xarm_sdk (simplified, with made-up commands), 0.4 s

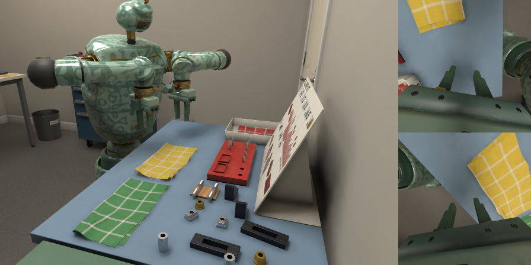R 452 -189 85, -1 0 -100, 100 0 -1, 42. L 453 1 85, 1 -1 -100, -100 1 -1, 42. Base. Camera 1219 -769 430, -61 70 -36, 75 66 2
right.set_servo_cartesian([451.8, -188.9, 85.5, -179.5, -0.1, 89.9])
right.set_gripper_position(322)
left.set_servo_cartesian([452.7, 0.8, 84.8, -179.6, -0.4, -90.5])
left.set_gripper_position(322)
base.move(0.0, 0.0, 0.0)

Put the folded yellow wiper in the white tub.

right.set_servo_cartesian([452.7, -188.6, 85.0, -179.4, -0.1, 89.9])
left.set_servo_cartesian([453.6, 1.0, 84.3, -179.7, -0.3, -90.5])
base.move(11.3, -114.2, 8.6)
